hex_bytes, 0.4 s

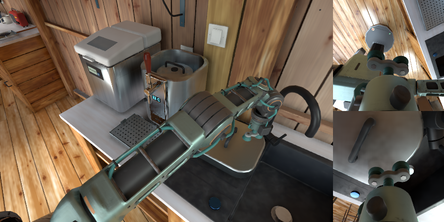R 311 578 482, 0 100 1, 98 0 22, 40. L -412 176 371, 0 100 0, 99 0 10, 40. Camera 696, -3 67 75, 100 4 0

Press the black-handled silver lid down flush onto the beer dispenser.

830800A0A800800800000800800800800800800000
